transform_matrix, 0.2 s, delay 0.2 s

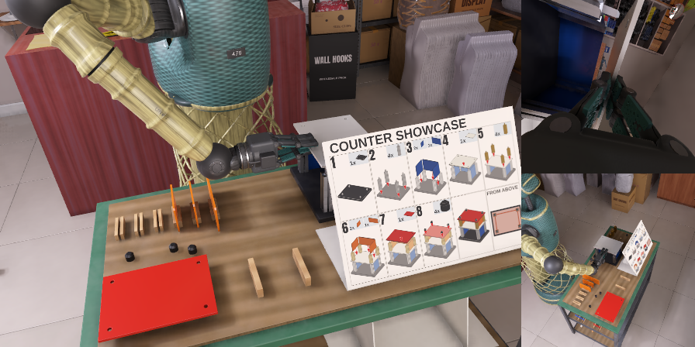R 656 6 946, 17 99 -1, -1 1 100, 6. Camera 1474 -425 1491, -78 29 -56, 39 92 -8
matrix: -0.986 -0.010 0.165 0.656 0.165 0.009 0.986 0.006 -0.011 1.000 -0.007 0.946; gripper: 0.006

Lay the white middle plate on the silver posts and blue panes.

matrix: -0.986 -0.010 0.166 0.655 0.166 0.005 0.986 0.006 -0.011 1.000 -0.003 0.943; gripper: 0.000
